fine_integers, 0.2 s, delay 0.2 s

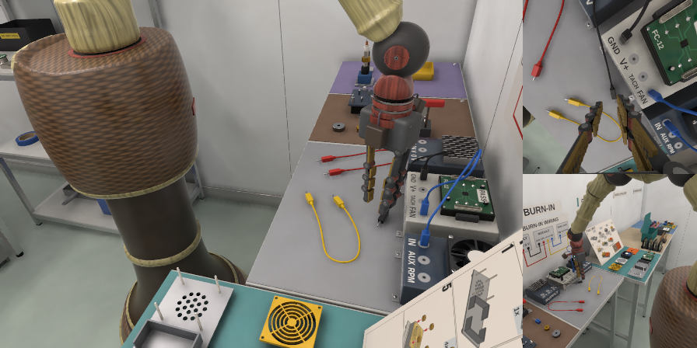R 575 -390 64, -6 -4 -100, 61 -79 0, 29. Base. Camera 351 -932 541, 1 81 -58, 99 -8 -10
57459,-38992,6416,29512,10069,-1023,2918,0,0,0

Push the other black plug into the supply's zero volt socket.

58517,-38457,5679,28911,11722,615,2118,21,-7,1
